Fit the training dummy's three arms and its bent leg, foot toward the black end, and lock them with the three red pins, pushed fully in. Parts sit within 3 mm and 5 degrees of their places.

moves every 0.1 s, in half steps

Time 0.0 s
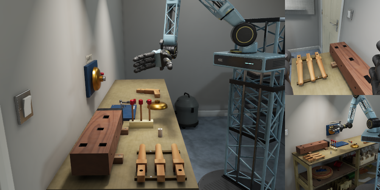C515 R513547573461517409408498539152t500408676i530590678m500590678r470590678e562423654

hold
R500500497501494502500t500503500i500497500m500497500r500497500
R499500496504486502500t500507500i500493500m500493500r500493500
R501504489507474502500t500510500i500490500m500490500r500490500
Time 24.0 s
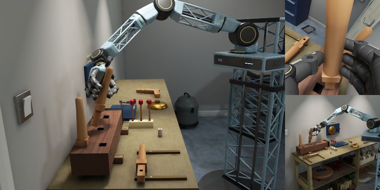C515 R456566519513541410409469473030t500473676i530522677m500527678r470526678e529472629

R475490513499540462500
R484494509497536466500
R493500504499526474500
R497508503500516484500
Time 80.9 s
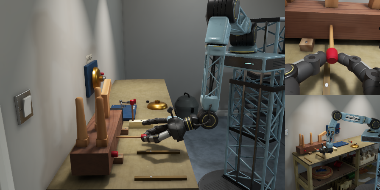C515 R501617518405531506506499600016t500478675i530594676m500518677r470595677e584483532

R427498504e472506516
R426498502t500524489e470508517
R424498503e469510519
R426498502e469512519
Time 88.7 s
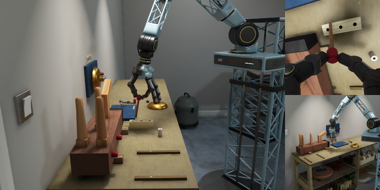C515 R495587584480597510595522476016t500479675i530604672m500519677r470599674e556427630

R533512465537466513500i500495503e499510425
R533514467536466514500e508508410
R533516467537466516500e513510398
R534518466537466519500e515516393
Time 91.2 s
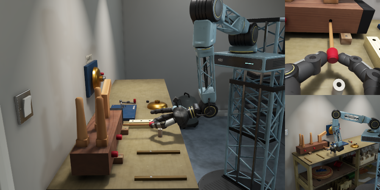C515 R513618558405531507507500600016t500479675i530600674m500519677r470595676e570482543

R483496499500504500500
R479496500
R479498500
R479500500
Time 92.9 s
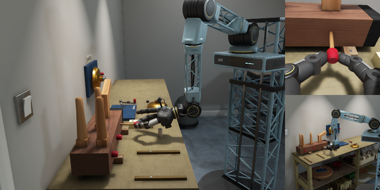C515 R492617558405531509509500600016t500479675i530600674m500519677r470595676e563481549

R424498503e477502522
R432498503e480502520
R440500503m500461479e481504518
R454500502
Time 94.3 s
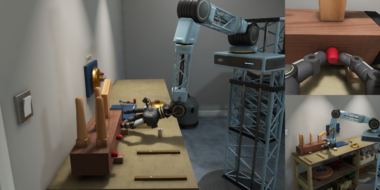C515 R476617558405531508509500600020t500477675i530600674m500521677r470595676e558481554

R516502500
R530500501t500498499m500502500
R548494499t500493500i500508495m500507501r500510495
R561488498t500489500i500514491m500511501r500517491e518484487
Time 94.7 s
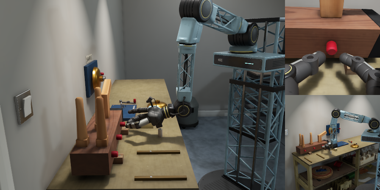C515 R484617558405531508508500600028t500473675i530604672m500525677r470600674e560480552

R570472499t500487501i500515490m500513501r500517490e522470489
R567454502t500487501i500514490m500513501r500516489e529452491
R561446498t500489500i500511491m500510500r500513490e532446494
R553450498t500492500i500508493r500510492
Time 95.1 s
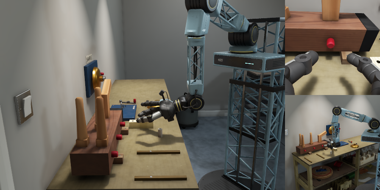C515 R498607557405531508508500600056t500459676i530621660m500539678r470620661e566471550

R538460499m500503500r500506495
R526472499
hold
R503496500i500501499r500501499
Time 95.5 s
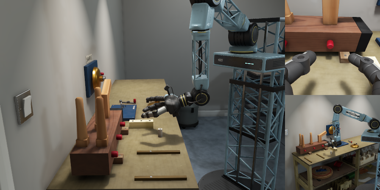C515 R503602557405531508509500600061t500457676i530624657m500541678r470624657e570465549

hold
hold
hold
hold
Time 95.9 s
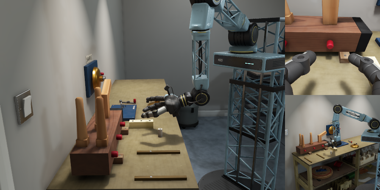C515 R503602557405531508509500600061t500456676i530625657m500541678r470624657e570465549

hold
hold
hold
hold
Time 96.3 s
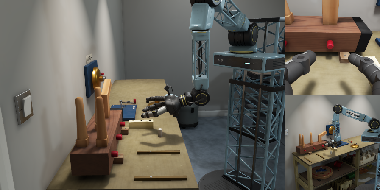C515 R503602557405531508509500600061t500456676i530625657m500541678r470624657e570465549

done
